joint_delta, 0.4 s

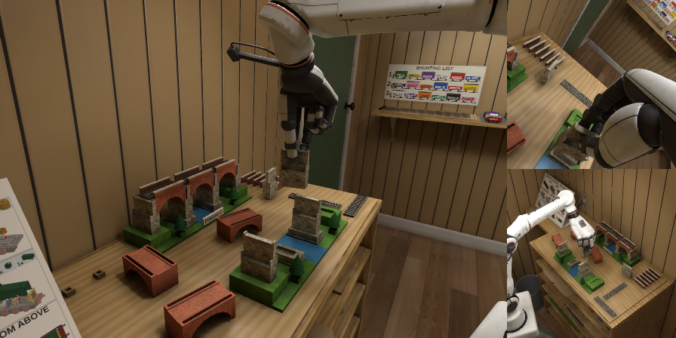R joints -31 9 84 -71 112 59, 564 154 227, -3 2 -100, 42 -90 -3, 5, tips 21 52 176, 34 77 178, 8 80 178, -14 61 80, -31 60 73. Torso joints 423. Base. Camera 72 667 417, 74 -59 -32, -62 -79 2

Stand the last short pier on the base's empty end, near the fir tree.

R624460557547417467495t501511497i499494498m500495498r500501500l501500500 B500500500
